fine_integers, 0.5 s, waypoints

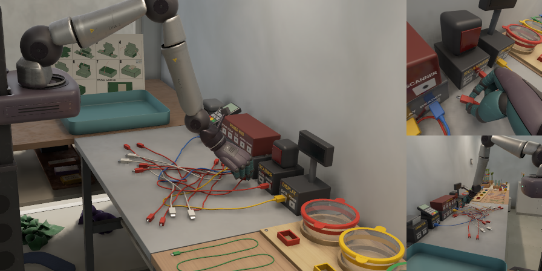R 614 -215 33, 37 20 -91, 48 -88 0, 1, tips 15 35 124, 16 59 125, 6 45 63, -10 43 56, -22 42 51. Base. Camera -226 -1654 799, 41 84 -36, 91 -42 4
61367,-21519,3289,-28751,-7318,-6374,140,1532,3546,12427,1617,5877,12544,609,4497,6321,-1006,4258,5605,-2180,4172,5103,0,0,0

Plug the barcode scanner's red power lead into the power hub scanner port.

60229,-19621,6768,-30147,-3195,-6521,0,1628,4447,12244,1665,5004,12265,604,4483,6275,-981,4249,5612,-2140,4172,5086,3,2,0
